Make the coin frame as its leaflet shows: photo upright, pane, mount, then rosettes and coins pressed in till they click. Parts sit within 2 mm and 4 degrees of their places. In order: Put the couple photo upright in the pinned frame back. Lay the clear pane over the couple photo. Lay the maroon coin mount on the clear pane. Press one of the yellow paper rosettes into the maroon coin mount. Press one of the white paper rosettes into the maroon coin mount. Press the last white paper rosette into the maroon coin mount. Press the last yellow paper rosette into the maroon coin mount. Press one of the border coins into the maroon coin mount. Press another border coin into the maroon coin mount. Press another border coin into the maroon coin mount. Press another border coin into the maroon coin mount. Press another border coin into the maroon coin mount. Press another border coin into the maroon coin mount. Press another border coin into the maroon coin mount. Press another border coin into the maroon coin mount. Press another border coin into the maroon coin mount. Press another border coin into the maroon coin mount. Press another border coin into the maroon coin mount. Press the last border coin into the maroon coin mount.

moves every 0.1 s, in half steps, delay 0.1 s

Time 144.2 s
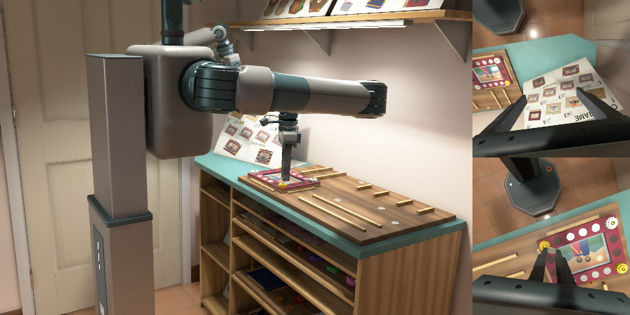C515 R545623627500600499501501600021e589543556 L502562729526595514452500588128e404524727

R488498502503548499500
R488498502502548501500
R488498502500546500500
R488498502500546500500
R488498502500546500500
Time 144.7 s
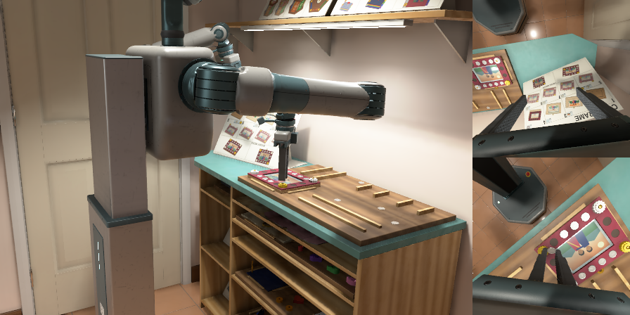C515 R543623628500600500535500594021e589545557 L502562729526596514452500588128e405525727

R487498501500548500500
R487498501500548500500
R488498502500548500500
R489498500500548500500
R489500500500546500500
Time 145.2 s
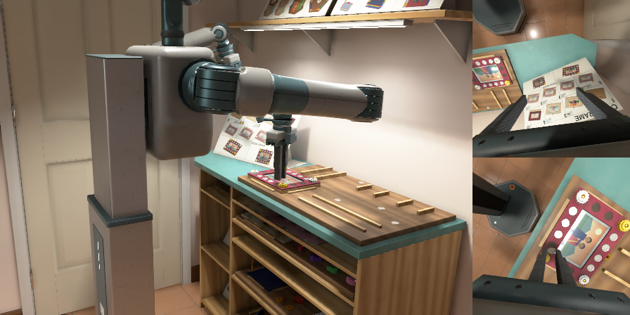C515 R540623629500600500564500577021e588547559 L502562729526596514452500588128e405525727

R489502500500542500500
R491506500502534501500
R494512499502524501500
R496518498
R499516497
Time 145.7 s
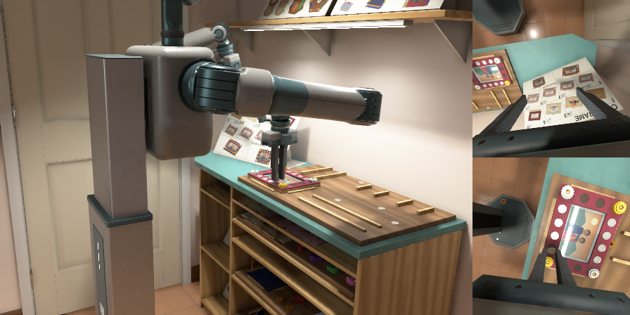C515 R539625629500600500581500558021e587549559 L502562729526596514452500588128e405525727

hold
hold
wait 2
R497500497
R497504497498500499500
R497506497
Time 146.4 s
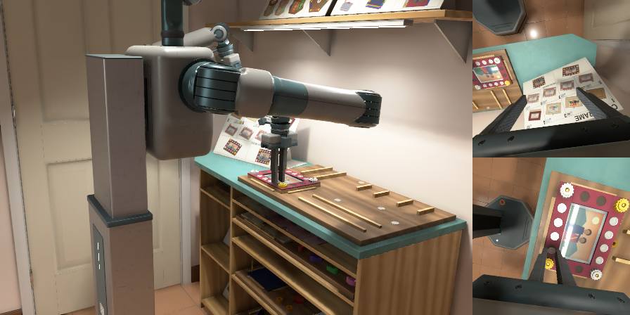C515 R539627629500600500582500557021e587551559 L502562729526596514452500588128e405525727

R499506497
R499504497
R499504497
R499504497
R499502497500500500505
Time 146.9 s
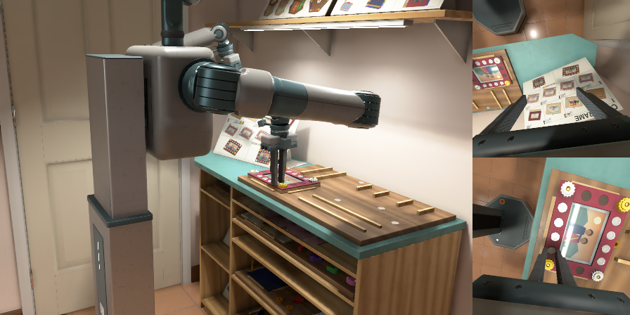C515 R539628629500600499582500557021e587551560 L502562729526596514452500588128e405525727

hold
hold
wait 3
R499496497503500499500
R499492497
R497490503
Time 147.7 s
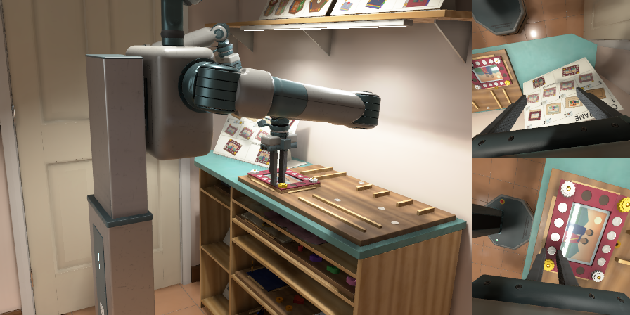C515 R539628629500600500582500557026e587552560 L502562729526596514452500588128e405525727

R495490507
R492494508
hold
hold
R499498497500500500481
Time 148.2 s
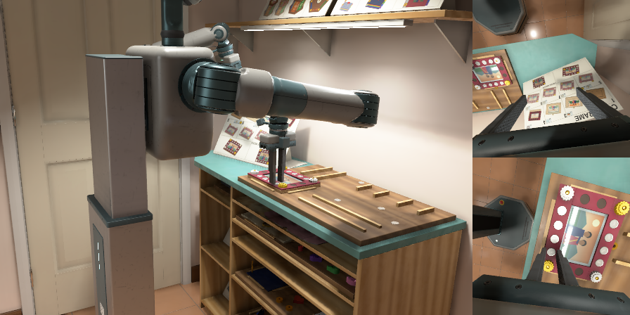C515 R538627630500600500582500557026e586551561 L502562729526596514452500588128e405525727

hold
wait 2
R501500498
R501514498
R499526497
R499526497
